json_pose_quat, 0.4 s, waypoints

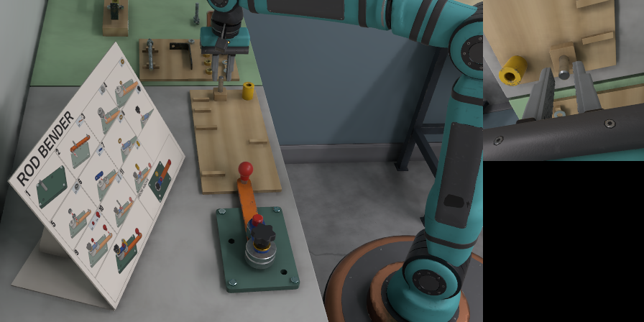R 648 -231 76, 0 0 -100, 97 26 0, 22. Camera 517 1015 899, 4 -75 -66, -99 -12 9
{"arm": {"position": [0.648, -0.231, 0.076], "rotation": [0.000, -0.608, -0.794, -0.002], "gripper": 0.022}}

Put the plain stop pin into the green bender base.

{"arm": {"position": [0.648, -0.231, 0.061], "rotation": [0.000, -0.608, -0.794, 0.001]}}
